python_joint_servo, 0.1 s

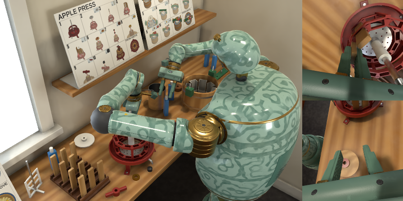R joints 90 46 -87 103 -82 75 -77, 441 -86 185, -17 64 -75, 96 27 1, 41. L joints 101 33 -97 106 -120 103 -109, 451 125 156, 1 1 -100, -50 86 1, 9. Torso joints 349. Base. Camera -287 916 1057, 51 -63 -59, -77 -63 1
right.servo_j([1.576, 0.799, -1.517, 1.802, -1.438, 1.307, -1.349])
right.gripper.move(0.041)
left.servo_j([1.766, 0.577, -1.689, 1.851, -2.095, 1.801, -1.909])
left.gripper.move(0.009)
torso.move(0.349)
base.move(0.000, 0.000, 0.000)

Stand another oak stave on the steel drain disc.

left.servo_j([1.765, 0.576, -1.688, 1.853, -2.095, 1.801, -1.907])
left.gripper.move(0.028)
